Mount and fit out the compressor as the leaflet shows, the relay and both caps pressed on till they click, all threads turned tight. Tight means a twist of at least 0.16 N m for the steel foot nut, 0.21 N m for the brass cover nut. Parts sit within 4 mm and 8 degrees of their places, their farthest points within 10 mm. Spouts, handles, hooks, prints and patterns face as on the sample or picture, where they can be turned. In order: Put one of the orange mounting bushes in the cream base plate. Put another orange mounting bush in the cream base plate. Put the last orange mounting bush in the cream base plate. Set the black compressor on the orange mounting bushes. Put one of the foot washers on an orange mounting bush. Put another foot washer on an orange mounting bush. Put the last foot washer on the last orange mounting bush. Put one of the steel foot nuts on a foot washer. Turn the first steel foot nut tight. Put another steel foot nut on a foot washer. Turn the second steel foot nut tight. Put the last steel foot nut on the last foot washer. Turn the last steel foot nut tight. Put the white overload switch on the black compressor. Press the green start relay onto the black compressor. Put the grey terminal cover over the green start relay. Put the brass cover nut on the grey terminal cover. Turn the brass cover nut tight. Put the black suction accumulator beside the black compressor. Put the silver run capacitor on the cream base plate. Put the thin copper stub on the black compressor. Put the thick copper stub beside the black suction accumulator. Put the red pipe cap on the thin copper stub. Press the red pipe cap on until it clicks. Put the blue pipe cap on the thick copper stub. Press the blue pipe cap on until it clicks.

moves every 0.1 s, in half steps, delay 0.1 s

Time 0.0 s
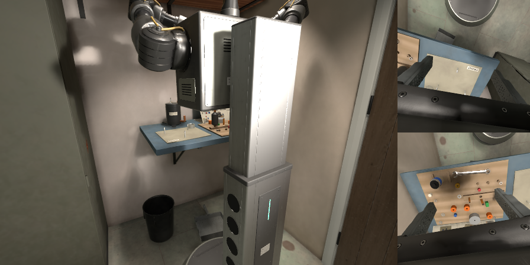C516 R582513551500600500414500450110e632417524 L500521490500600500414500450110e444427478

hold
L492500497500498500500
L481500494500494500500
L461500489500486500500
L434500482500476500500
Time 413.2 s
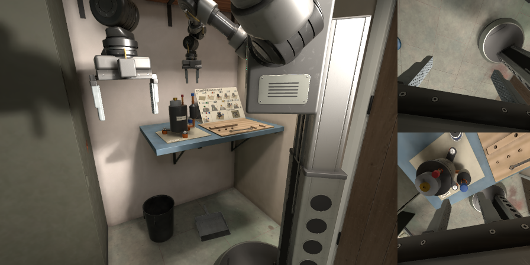C516 R494506542500600500598500517050e500418482 L463519360500600500586500551110e479428304

hold
hold
hold
hold
hold
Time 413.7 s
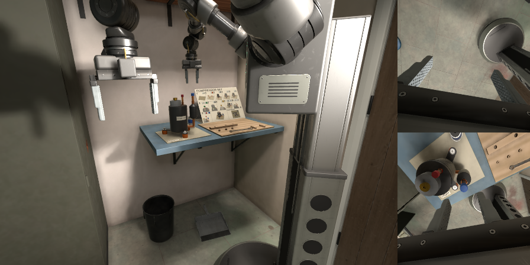C516 R494506542500600500598500517050e500418482 L463519360500600500586500551110e479428304

done
